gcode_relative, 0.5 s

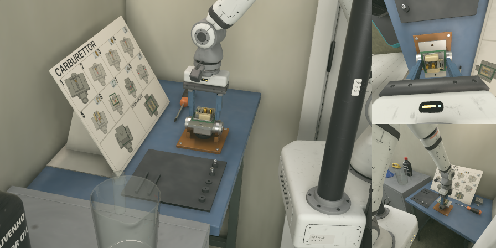R 267 406 76, 0 0 -100, 23 97 1, 60. Base. Camera -892 428 699, 87 2 -49, 3 -100 2

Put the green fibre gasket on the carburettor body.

G91 G1 X0.0 Y0.0 Z0.0 A0.0 B0.0 C0.0 S72.1
